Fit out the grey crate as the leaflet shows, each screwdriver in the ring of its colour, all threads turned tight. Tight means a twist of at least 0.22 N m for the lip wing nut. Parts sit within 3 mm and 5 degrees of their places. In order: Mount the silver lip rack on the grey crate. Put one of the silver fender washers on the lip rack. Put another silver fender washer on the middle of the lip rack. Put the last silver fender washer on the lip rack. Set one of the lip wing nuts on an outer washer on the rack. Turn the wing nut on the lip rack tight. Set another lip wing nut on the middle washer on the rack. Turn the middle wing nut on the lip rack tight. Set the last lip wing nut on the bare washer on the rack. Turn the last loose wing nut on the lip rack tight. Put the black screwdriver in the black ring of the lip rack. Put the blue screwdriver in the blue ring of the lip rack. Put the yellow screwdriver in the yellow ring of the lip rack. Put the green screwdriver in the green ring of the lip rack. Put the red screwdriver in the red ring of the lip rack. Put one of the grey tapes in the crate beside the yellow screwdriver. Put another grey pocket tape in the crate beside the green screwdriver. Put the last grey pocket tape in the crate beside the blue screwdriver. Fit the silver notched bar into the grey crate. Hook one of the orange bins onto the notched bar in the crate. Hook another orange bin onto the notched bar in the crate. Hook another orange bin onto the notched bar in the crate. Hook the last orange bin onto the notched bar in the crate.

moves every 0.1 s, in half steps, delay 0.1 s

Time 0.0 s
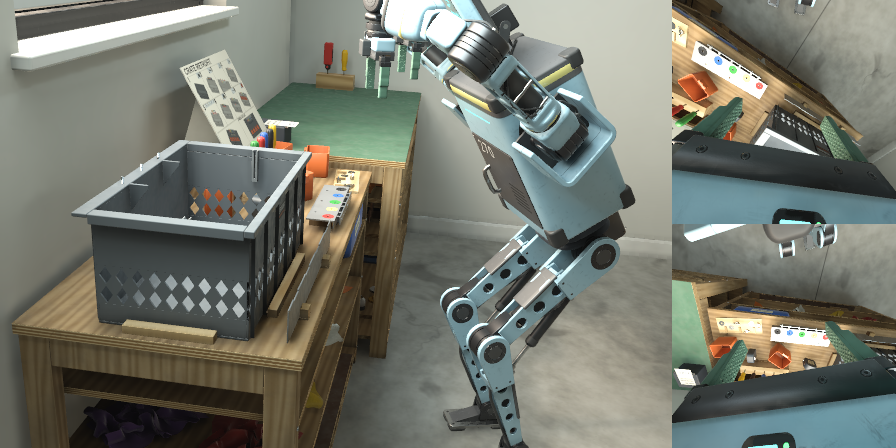C521 R558575752500600499520499402110e555547825 L532576684500600501521501402110e579542627

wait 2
R500502500e500496502 L500502500e500496498
Re501492504 Le499492496
Re501490504 Le499488496
R500502500e499488504 Le499486494
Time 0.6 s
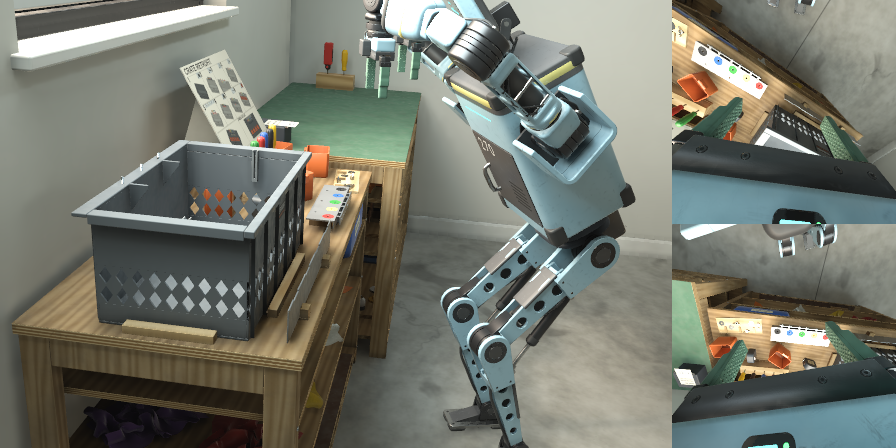C521 R558575752500600499520499402110e555546826 L532576684500600501521501402110e579540626

Re501484506 Le499482494
R500502500e501478508 L500504500e501478494
Re501478508 Le499478494
Re503474508 Le501474494
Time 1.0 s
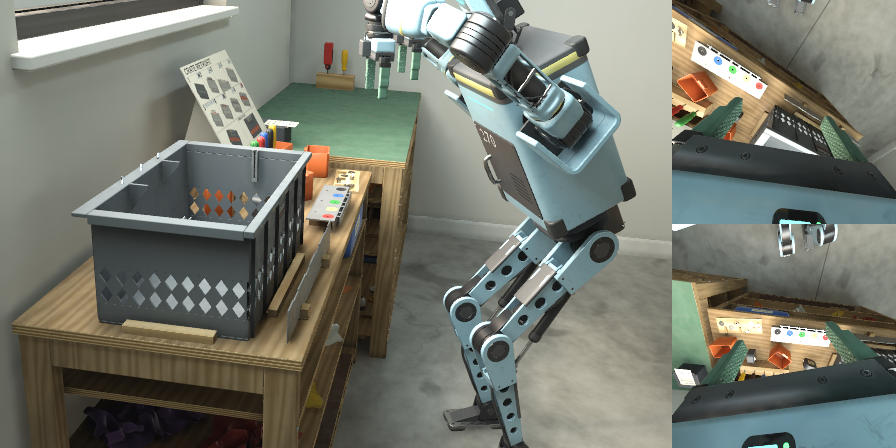C521 R558575752500600499520500402110e555542827 L532576684500600501521501402110e579536625

Re503474508 Le501474496
Re503474506 Le501474496
Re503474506 Le501474496
Re505472505 Le502472498
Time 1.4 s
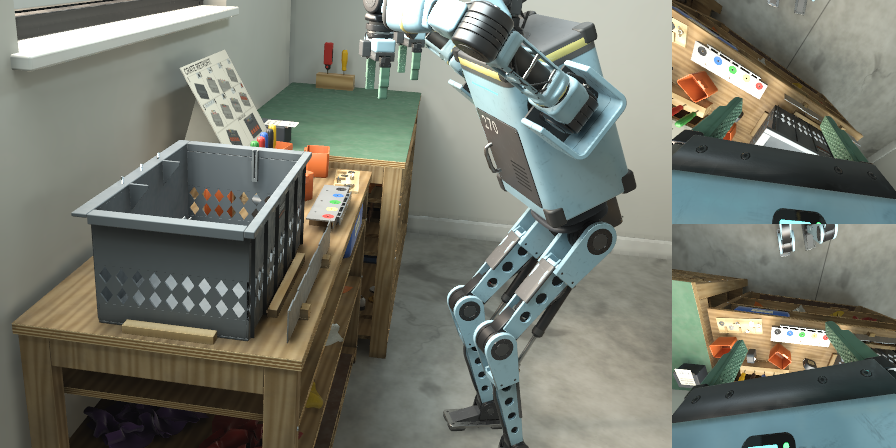C521 R558575752500600499520499402110e555536829 L532576684500600501521501402110e580530624

Re505470505 L500500500e504472499
Re507470505 Le504470501
R502500500e507472505 Le504472501
Re508474503 L500500500
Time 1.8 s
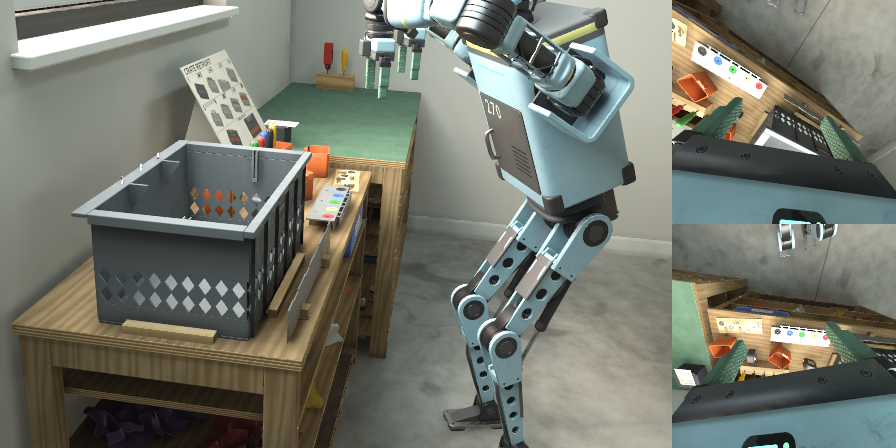C521 R558575752500600499520500402110e557530830 L532576684500600500521500402110e581524624

R500498500e506482503 L500498500e504484503
Re504490501 Le504488501
L500492500
hold
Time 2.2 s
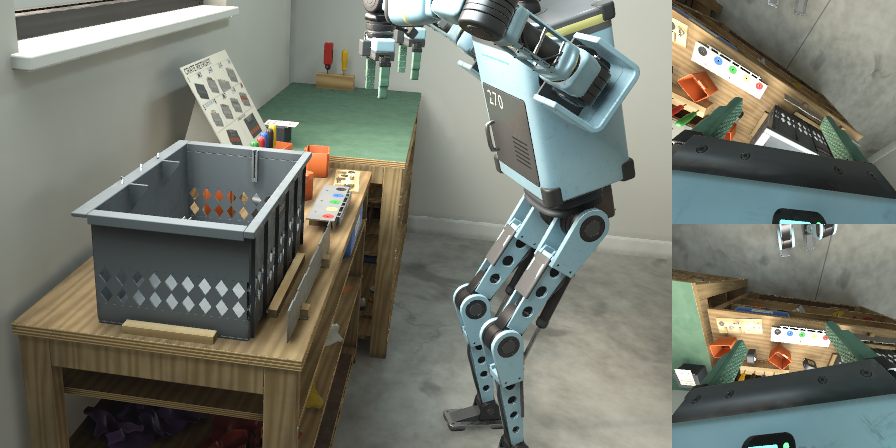C521 R558575752500600499520499402110e558527830 L532576684500600501521501402110e581521625

hold
L500496500
hold
hold
R478514499499500506500 L514500484500506502500
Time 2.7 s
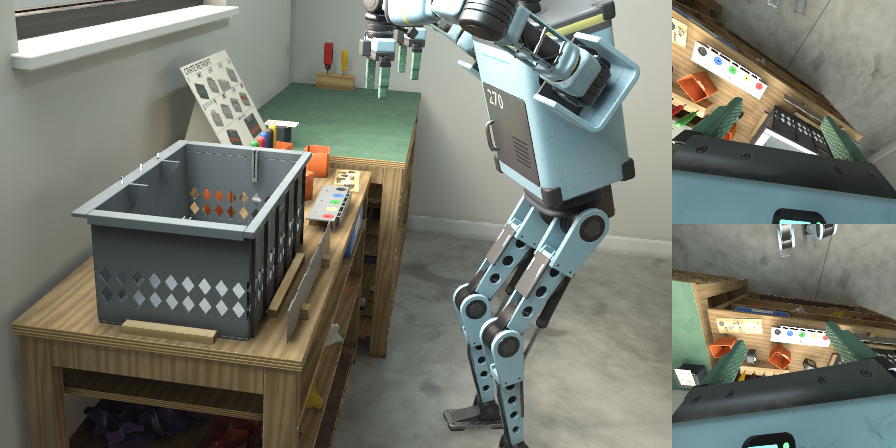C521 R558575752500600499520499402110e558527830 L532576684500600501521501402110e581521625

R449534494498500512496 L532502466499516504500
R420556490497502521500 L549504443499526508500
R402568488496502529500e485530496 L562506430499534510500e562506417
R390576488494502533500e483534496 L570508420500540512500e581512405
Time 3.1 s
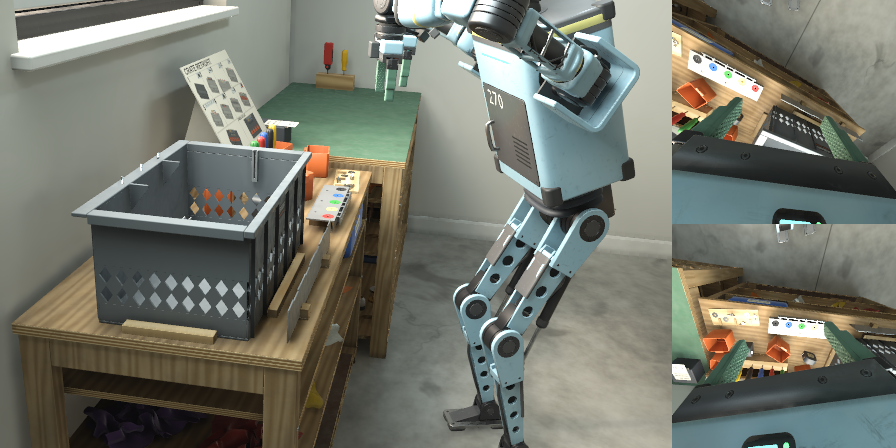C521 R545584751489599497519500402106e555532830 L540577675496600500507501400110e591522611

R388578488494504535500e483538492 L576508418500544514500e593522405
R400572489496504531500e480540488 L574510420502544514500e599538409
R412558489495502527500e484532488 L571506422502544512500e606544416
R434540492496500519500 L562506434501536510500e595542437
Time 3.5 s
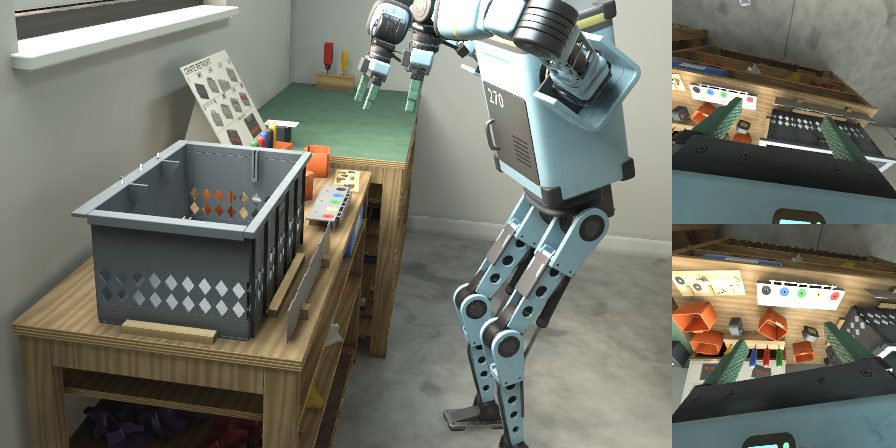C521 R523599748467594494517500401106e551540828 L556579658485599504475500403110e612529591

R457528497498500512500 L553506445503528508500e585542453
R478512499 L539502461502518504500e565528470
L527502472500510502500e542520482
L512500486500506500500
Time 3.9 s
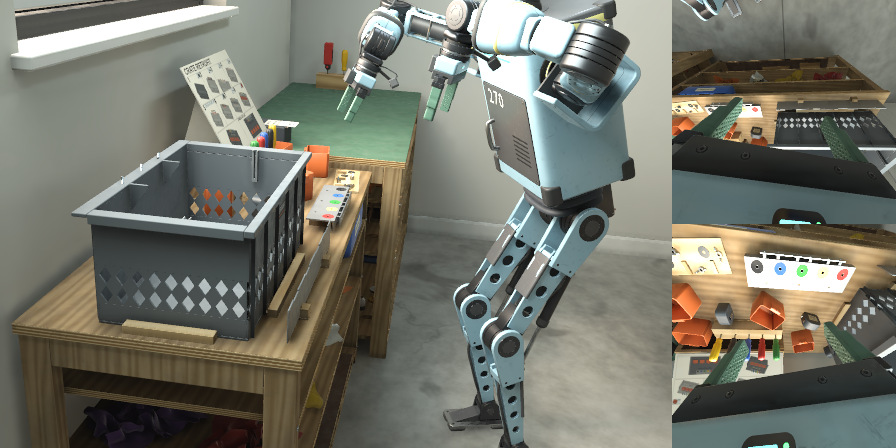C521 R515604747460591493517500401106e550542827 L565580648481598509458500409110e625535584

hold
R498498500
hold
R500504498500498500500
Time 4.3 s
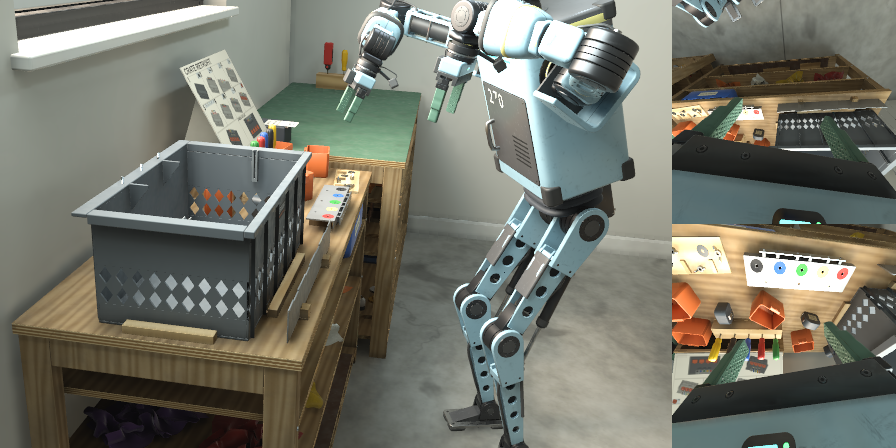C521 R514604747460591493517500401106e550542827 L567580646481598510456500410110e627537583

R499520492501488496500
R496540484503472490500
R493566477506452483500
R490588471510436481500
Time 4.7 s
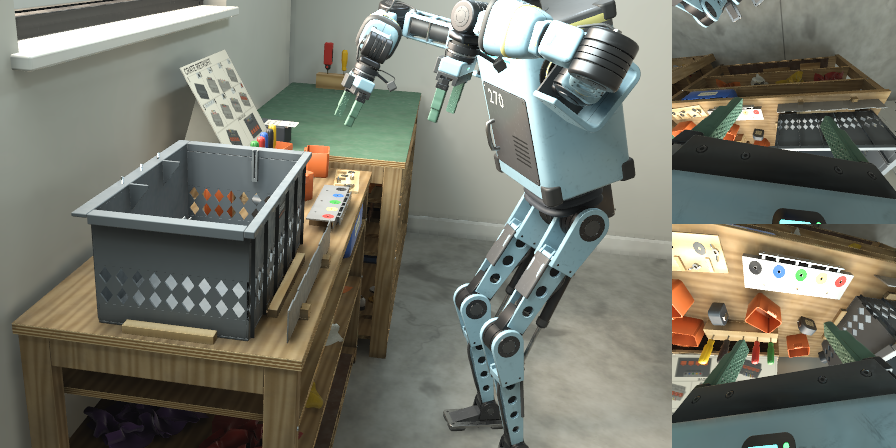C521 R514610745466593489531500405106e548547825 L567580646482598510456500410110e627537583

R490604469513424478500e474542457
R492612469517416478500e470544439
R490610471520416481500e468548425
R489608475522420485500
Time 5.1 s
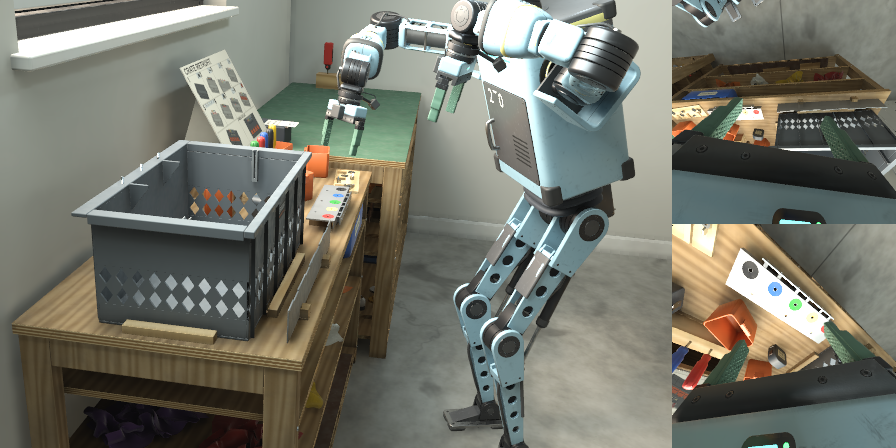C521 R512633738489599487578500437106e542556813 L567580646481598509456500410110e627537583

R489594477521430489500
R490576481517444494500
R492560487512462496500
R495544493506480499500
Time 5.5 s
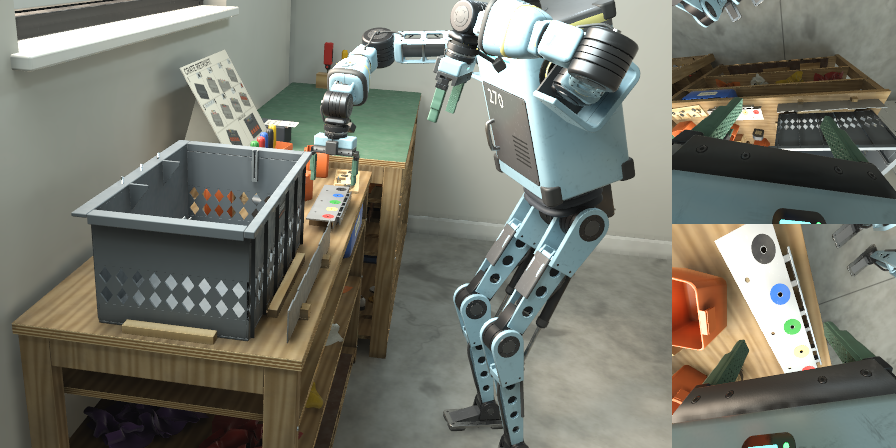C521 R509652733500600499598500479106e539567798 L567580646481598509456500410110e627537583

R496524499
R498510500
R500500500
hold
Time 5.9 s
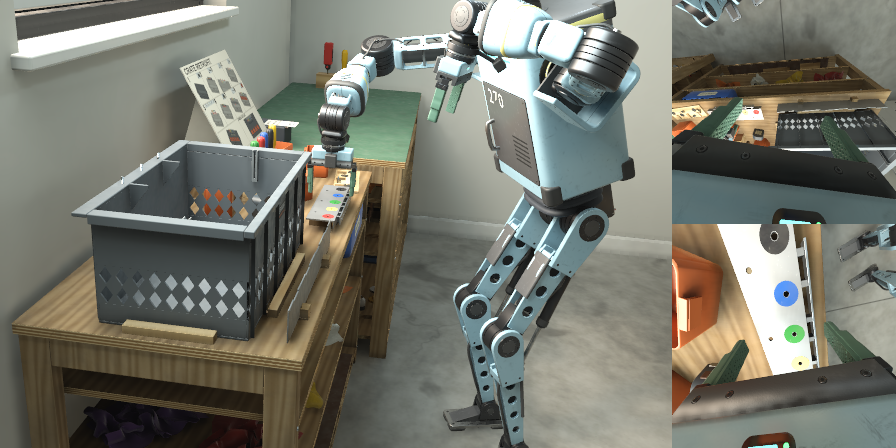C521 R509657733500600500599500485106e539569796 L567580646481598509456500410110e627537583

hold
hold
R501514492
R500528486498500500500e500512482
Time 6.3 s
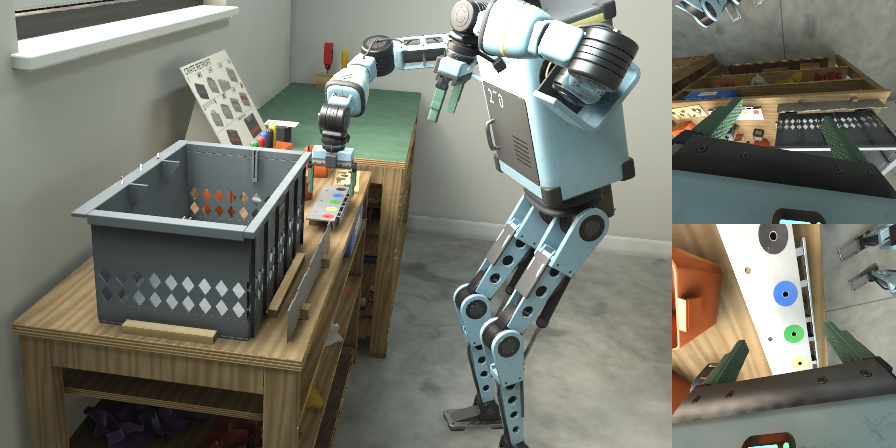C521 R509658732500600500599500484106e539570796 L567580646481598509456500410110e627537583

R502532488
R499526494
R500516500
hold
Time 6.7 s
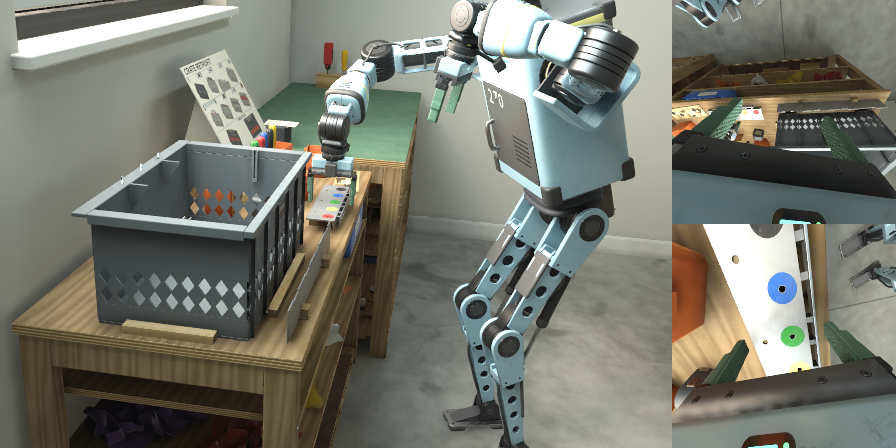C521 R509664731500600499599500484106e539573793 L567580646482598510456500410110e627537583

hold
R500500498500500500469
hold
hold
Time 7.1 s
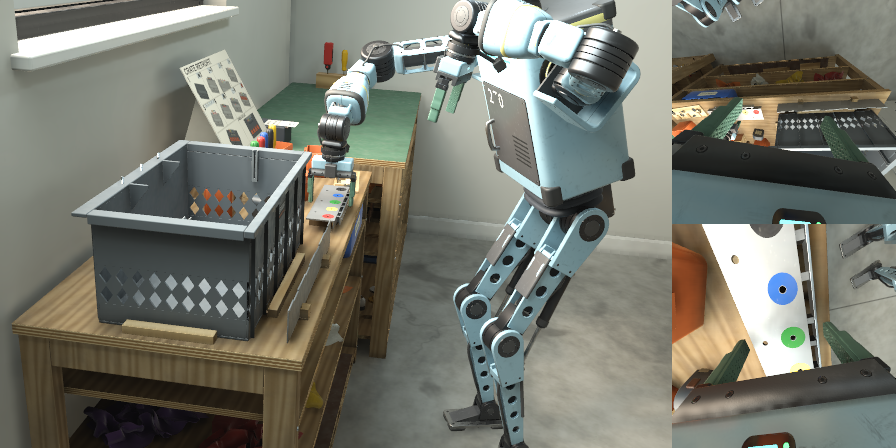C521 R509664730500600499599500484089e539573793 L567580646481598510456500410110e627537583

hold
hold
hold
R504472503
R508444513498502500500
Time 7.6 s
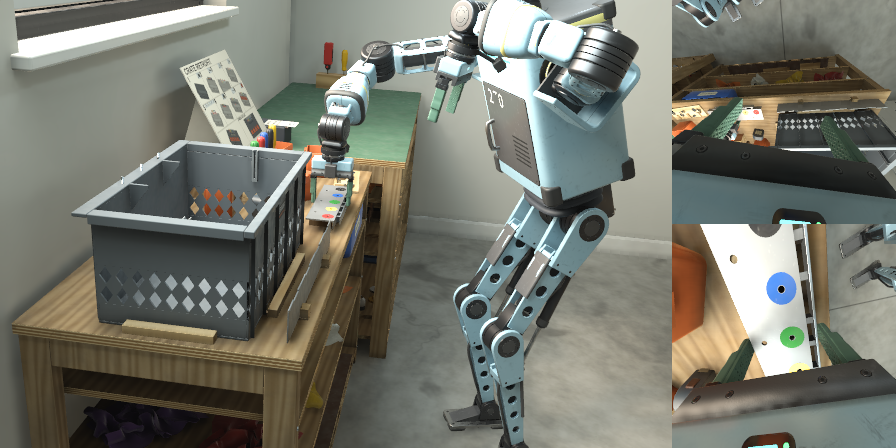C521 R510662731500600499599500485088e539572794 L567580646482598510456500410110e627537583

R512422543498506502500
R518414574500512500500e511438585
R512412597500516498500e523438600
R508416610500520498500e534446605
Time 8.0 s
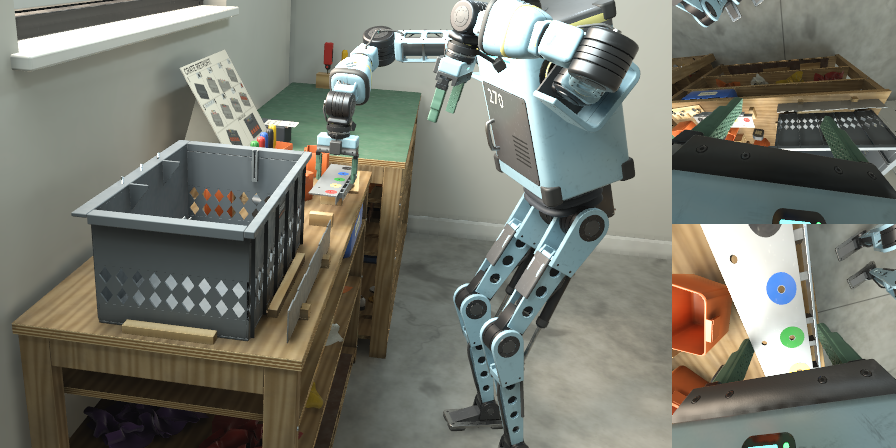C521 R512645745499600499597501477088e542560811 L567580646481598510456500410110e627537583

R507424616502522498500e546456609
R505426614502524500500e553464600
R501424615500524500500e561466597
R503426615500524498500e564472587
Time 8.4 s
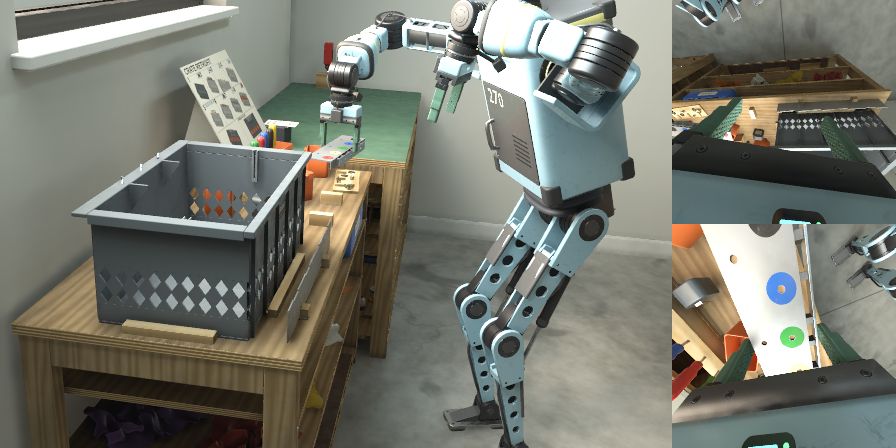C521 R513628769499600499592501461088e553551833 L567580646481598510456500410110e627537583

R505428616502524498500e569482582
R503422615502524500500e572484573
R503424615500522500500e571492564
R503426615500522500500e570498558
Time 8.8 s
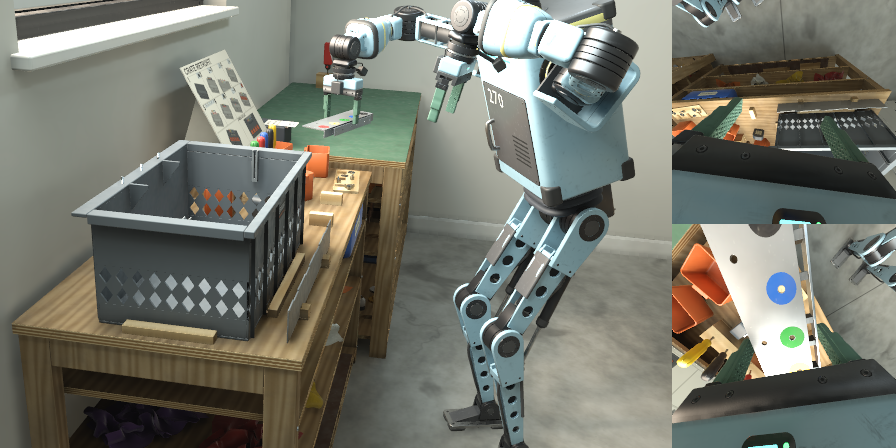C521 R513613794499600500584500446088e568548849 L567580646481598510456500410110e627536583

R502434607500520498500e560502545
R502442593500516498500e546502532
R499452569502512500500
R502470548
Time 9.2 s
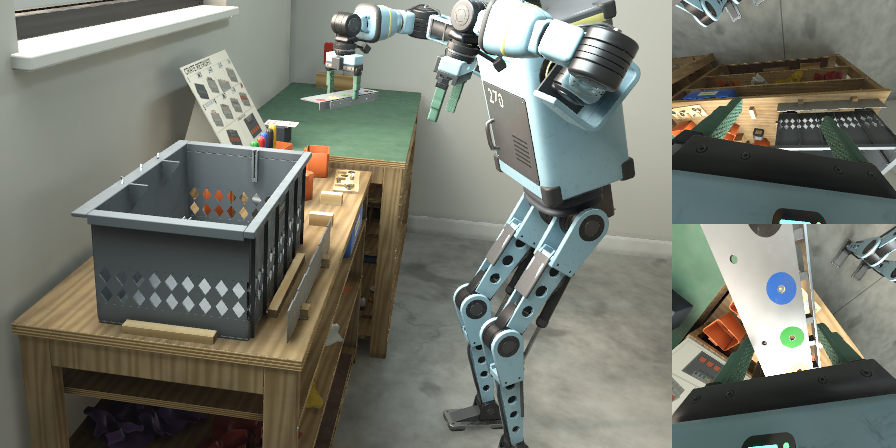C521 R514601814500600500577500436088e579549857 L567580646482598510456500410110e627537583

R499480522500502500500
hold
hold
R500498500
hold
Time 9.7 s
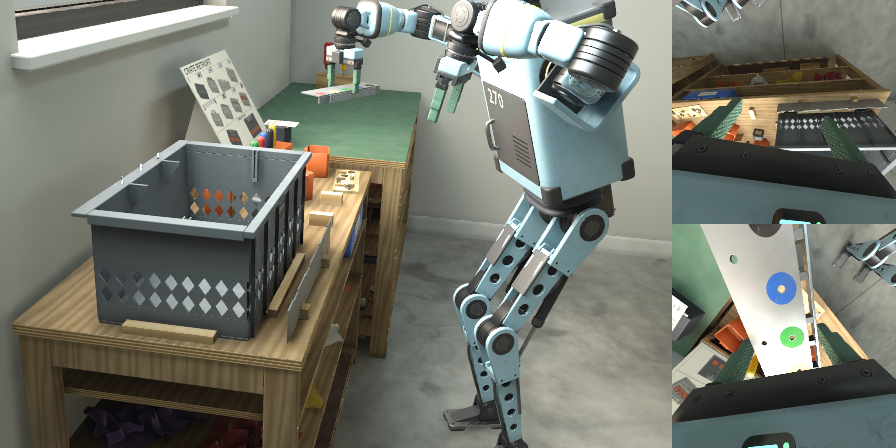C521 R514599817500600500576500435088e580549857 L567580646482598510456500410110e627537583

B504502503
B510506508
B518511514
B525516520
B532521525
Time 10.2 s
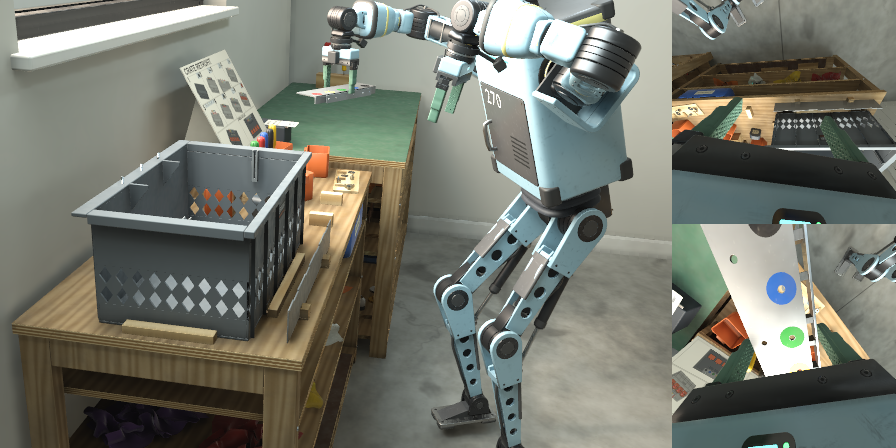C521 R507599809500600500578500438088e570549849 L565580640481598509458500409110e627537577

B538525530
B543528534
B548531538
B551534541
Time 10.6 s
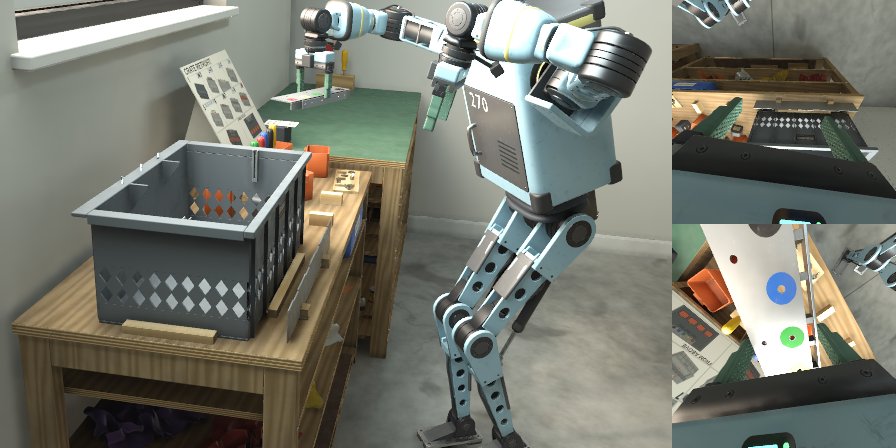C521 R489599785500600500583500444088e550549833 L560580621480598507466500406110e627537565

B554537544
B557538545
B558538546
B558539547
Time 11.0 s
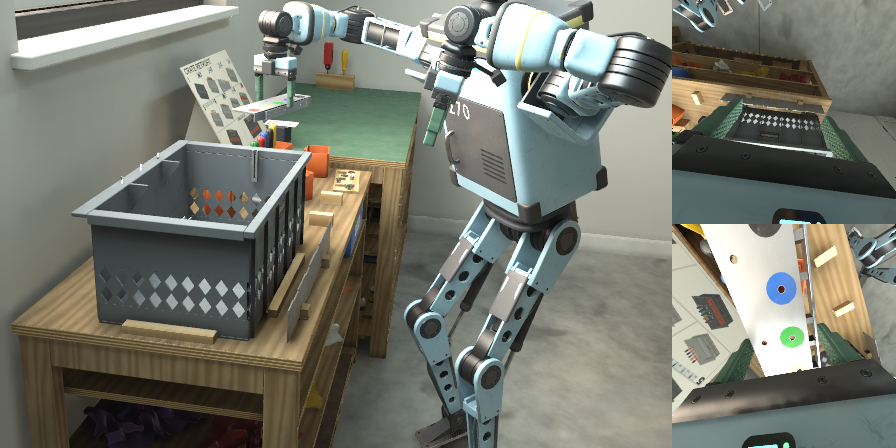C521 R460599738500600500590500457088e510549789 L555580586480598504480500402110e629537538

B557539547
B556538545
B554536543
B551534541
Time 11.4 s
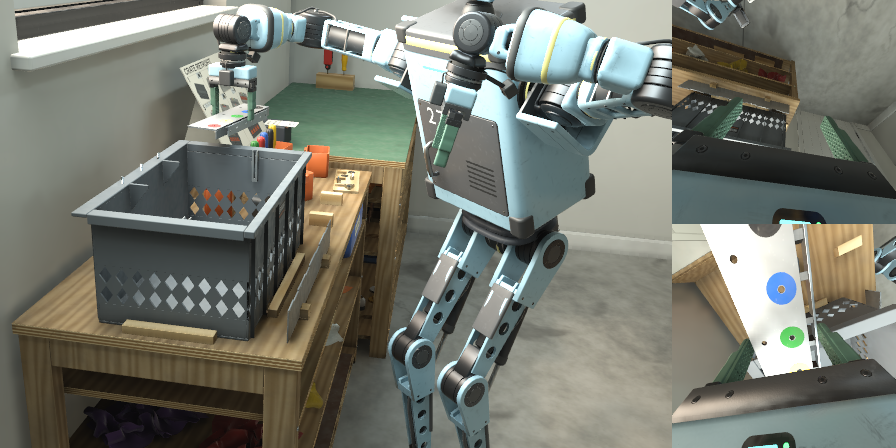C521 R440599690500600500595500470088e482549748 L555580553479598502494500400110e635537516

B547531538
B542527534
B537524529
B530520524
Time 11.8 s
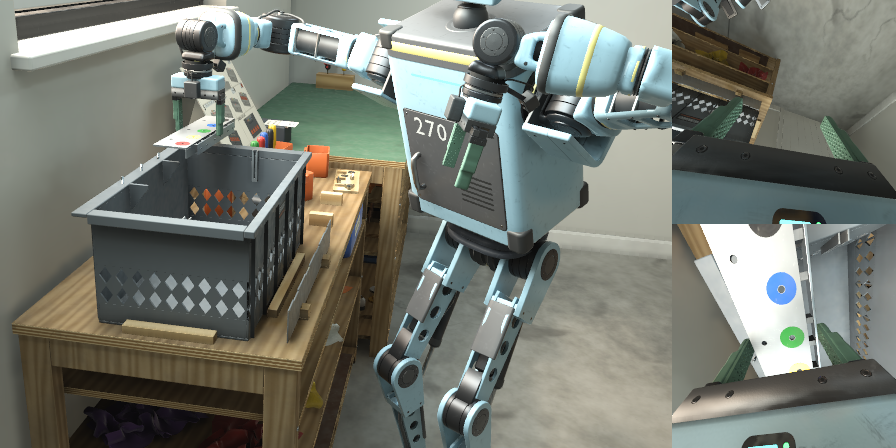C521 R428599650500600500598500481088e465549715 L558580526479598500505501400110e642537500

B524515519
B517510513
B510506508
hold
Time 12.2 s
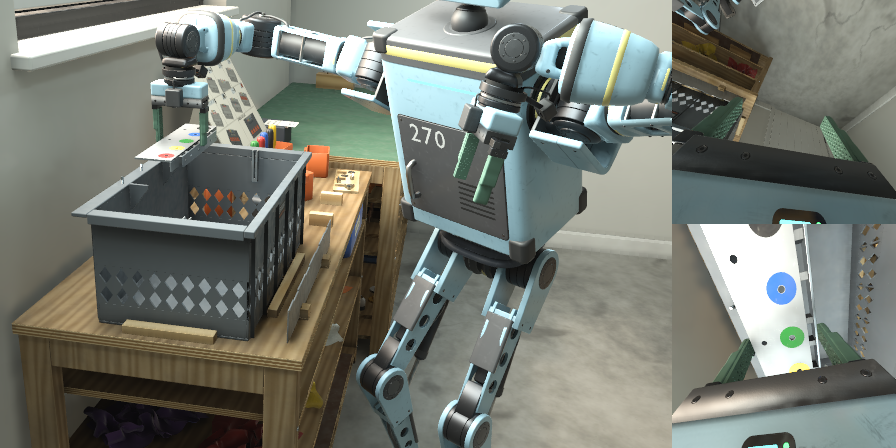C521 R425599631500600500599500486088e459549700 L560580514479598498510501401110e645537493

hold
hold
hold
hold
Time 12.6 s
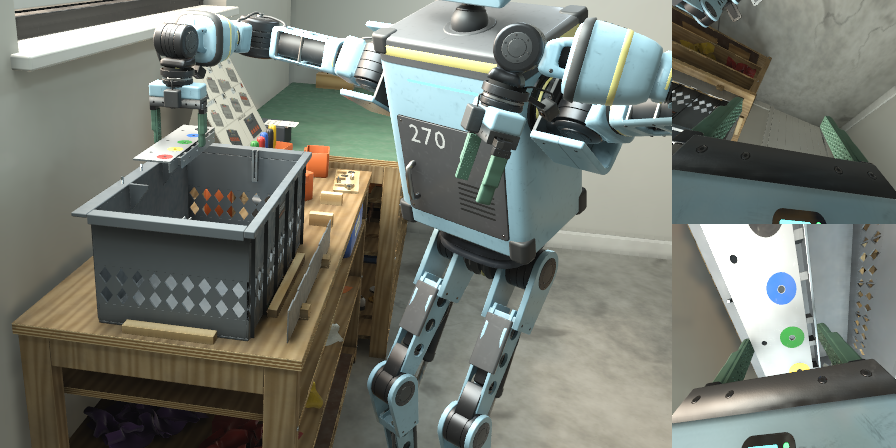C521 R425599631500600500599500486088e459549701 L561580514479598498510500401110e645537494

hold
hold
hold
R504514501
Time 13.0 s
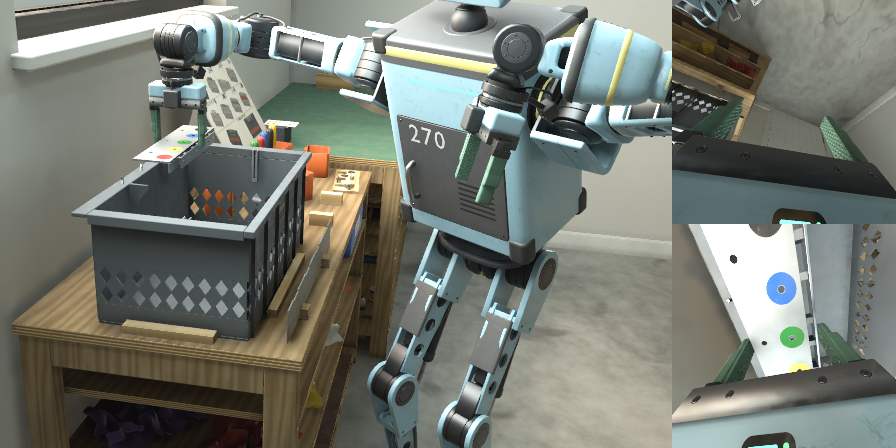C521 R425599631500600500599500486088e459549700 L561580514479598498510500401110e645537493

R508530503
R508532503502500500500
R506524501
R502512500
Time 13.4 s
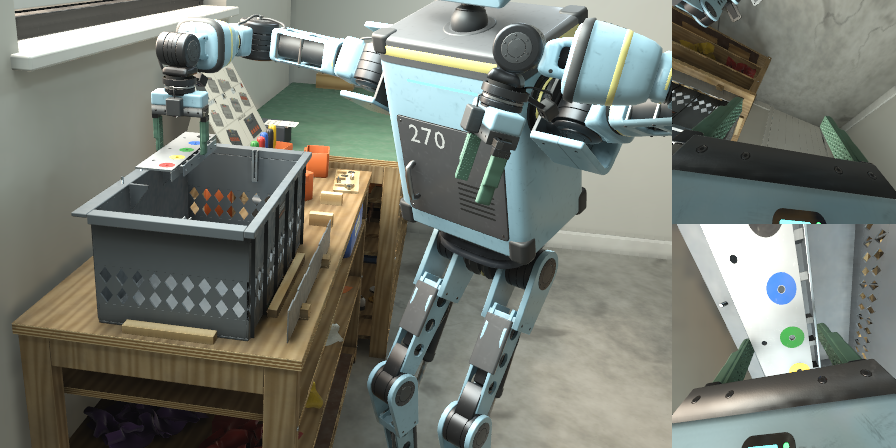C521 R426605631500600501599500486088e459551701 L561580514479598498510500401110e645537493

R500502500
hold
hold
R476500485
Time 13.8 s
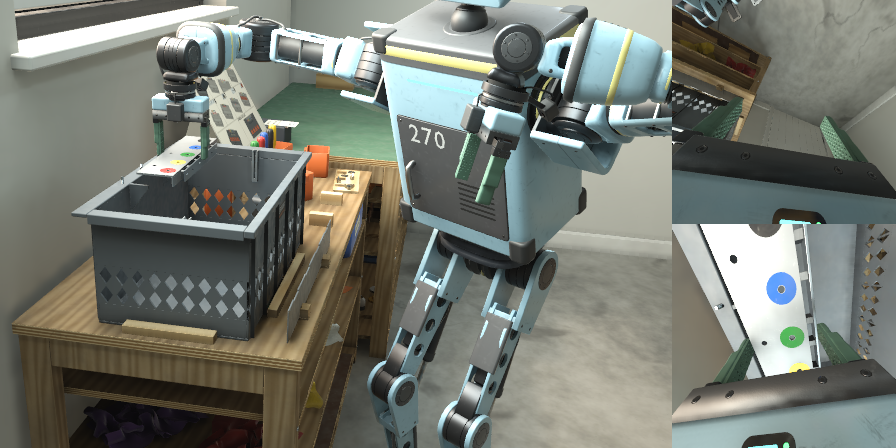C521 R426606631500600501599500486088e459551701 L561580514479598498510500401110e645537493

R450502470498502498500
R437502464
R441504465498502500500
R457508477
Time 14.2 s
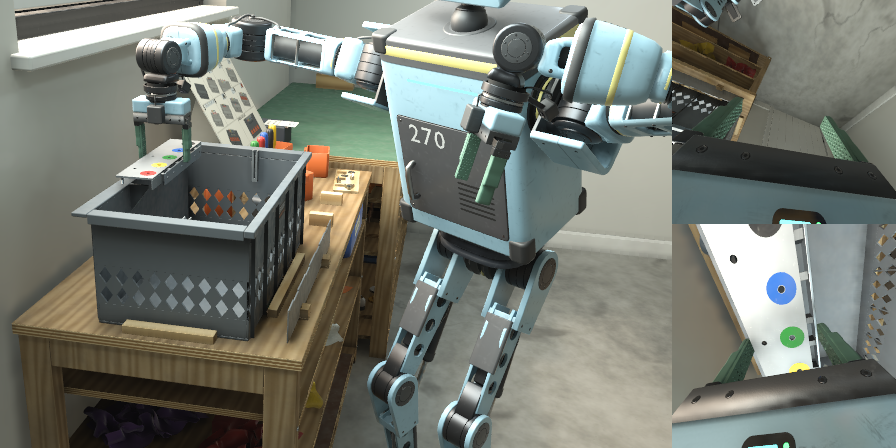C521 R414607624501600499599498485088e455549691 L561580514479598498510500401110e645537493

R477510491
R490506497
Re500496498
hold
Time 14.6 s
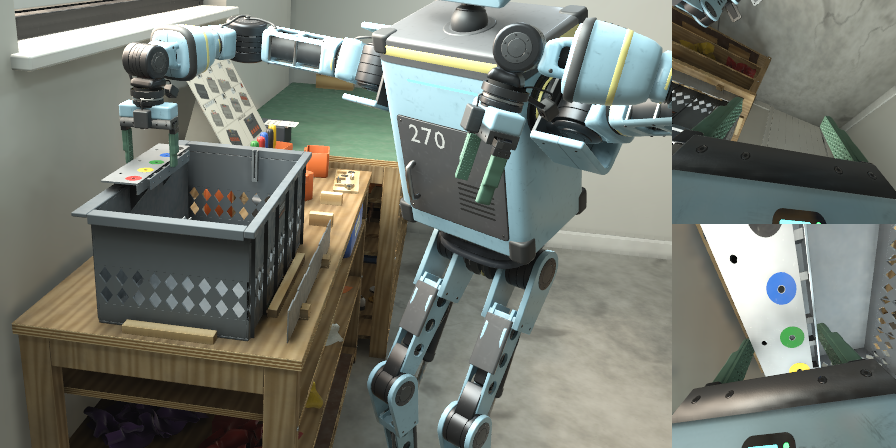C521 R411609623501600499599499485088e454549688 L561580514479598498510500401110e645537493

hold
hold
R500502500
R500506500
R500508500
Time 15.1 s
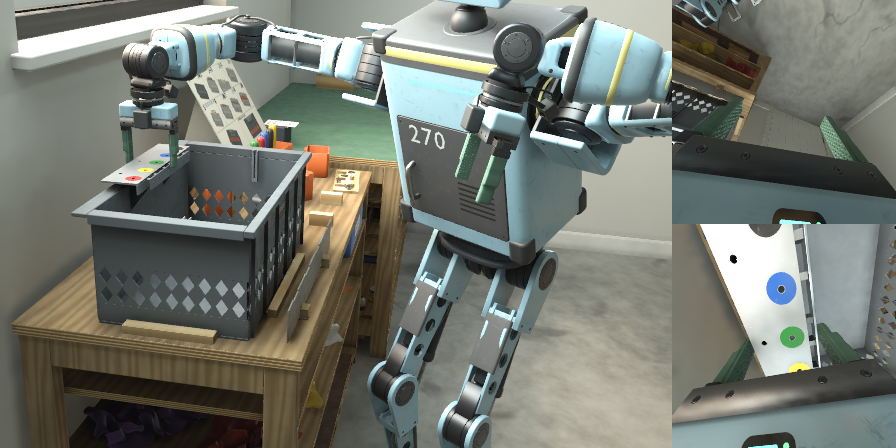C521 R411609623501600499599499485088e454549688 L561580514479598498510500401110e645537493

R500498500
hold
hold
hold
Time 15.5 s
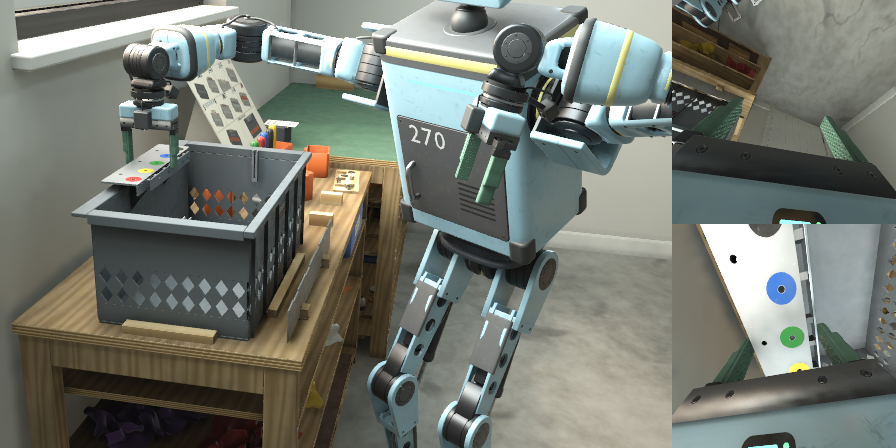C521 R411609623501600499599499485088e454549688 L561580514479598498510500401110e645537493

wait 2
R500500500
R500504500
R500508500
R500498500
hold
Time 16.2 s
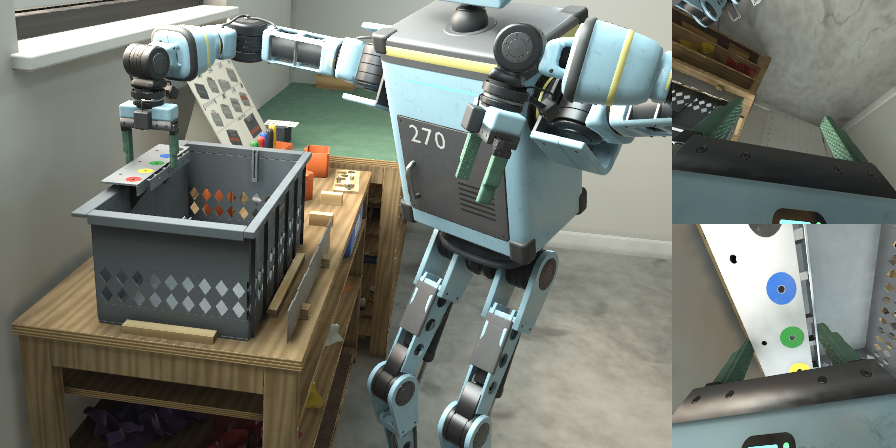C521 R411609623500600499599500485088e454549688 L561580514479598498510500401110e645537493

hold
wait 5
R500500500
hold
R500502500
